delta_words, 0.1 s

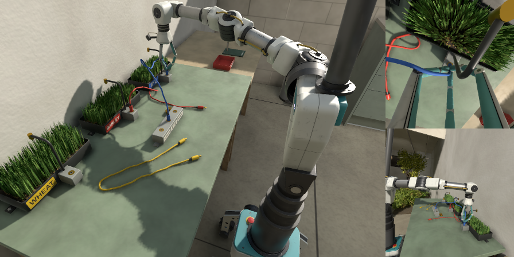R -137 583 1215, 1 100 0, 44 -1 90, 3, tips 0 -7 199, 7 2 198, -7 5 198. Base. Camera 666, 1 65 76, 100 -2 0

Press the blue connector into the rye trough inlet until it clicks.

R right 1 up 2 near 1 tipaway 0 close 3t500504498i493498497m507495497 B500500500
